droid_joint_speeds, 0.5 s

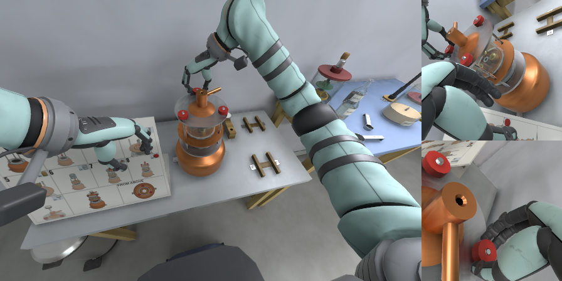R joints 85 42 -28 84 120 -110 9, 596 -88 277, 10 -3 -99, 20 98 -1, 21, tips 12 23 104, 20 58 105, 6 57 104. L joints 107 74 -57 141 113 -80 73, 383 75 283, 0 0 -100, -66 75 0, 36, tips 13 -15 104, 20 -64 106, 6 -63 105. Torso joints 144. Base. Head -14 37. Camera 213 -21 525, 59 -19 -79, -23 -97 6

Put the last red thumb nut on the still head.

[0.00, 0.00, 0.00, 0.00, 0.00, 0.00, 0.00, 0.65, -0.005, -0.030, 0.007, 0.003, 0.021, 0.004, 0.000, 0.018, 0.004, 0.00, 0.00, 0.00, 0.00, 0.00, 0.00, 0.00, 0.55, 0.000, 0.000, 0.000, 0.000, 0.000, 0.000, 0.000, 0.000, 0.000, 0.000, 0.000, 0.000, 0.000, 0.00, 0.00]
